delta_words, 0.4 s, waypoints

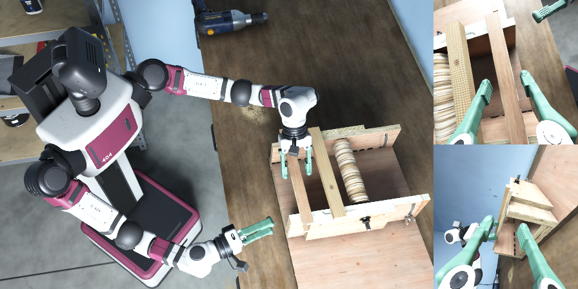R 79 1244 458, 91 0 41, 0 100 0, 46. L 173 1223 621, 8 85 -51, -99 0 -14, 55. Camera 1407, -4 86 51, 100 5 0

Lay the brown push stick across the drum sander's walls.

R right 0 tipaway 0 L left 1 up 53 away 31 cw 1 tipright 1
